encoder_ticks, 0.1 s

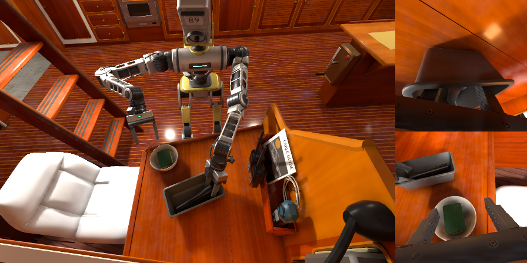R joints 85 72 -74 121 -115 61 40, 510 -257 961, 72 19 -67, 26 -97 0, 80. L joints 76 -7 -44 26 -137 65 133, 699 17 828, 44 -24 -86, 86 37 34, 52. Torso joints 303. Camera 961 -15 1617, -59 -2 -81, 3 100 -4
3010,2865,1200,3427,741,2738,2498,80,2910,1970,1549,2340,492,2788,3559,52,303

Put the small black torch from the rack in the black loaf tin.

3010,2866,1200,3427,741,2737,2498,80,2918,2010,1547,2456,494,2873,3606,52,303
